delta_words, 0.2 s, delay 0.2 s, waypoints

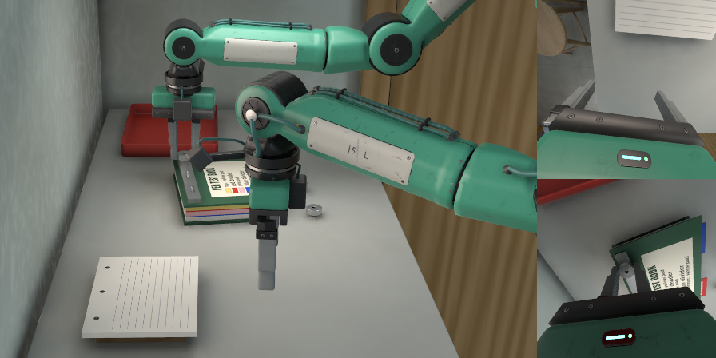R -140 604 1546, 0 100 0, 100 0 0, 27. L 15 547 1032, 0 100 0, 4 0 100, 110. Base. Camera 668, 1 39 92, 100 -3 0

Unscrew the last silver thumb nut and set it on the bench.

R right 0 ccw 30 close 4 L right 0 tipaway 0 B500500500
